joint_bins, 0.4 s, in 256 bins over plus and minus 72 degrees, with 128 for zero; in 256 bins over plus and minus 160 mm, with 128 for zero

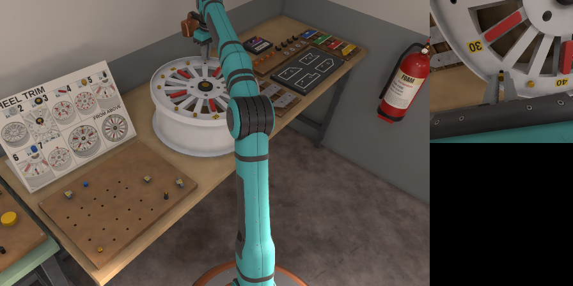R joints 30 26 59 0 95 -36, 793 -423 186, 0 0 -100, -10 99 0, 11. Base. Camera -105 459 919, 48 -53 -70, -69 -72 8

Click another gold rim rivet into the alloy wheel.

128 128 130 128 126 128 0 128 128 128
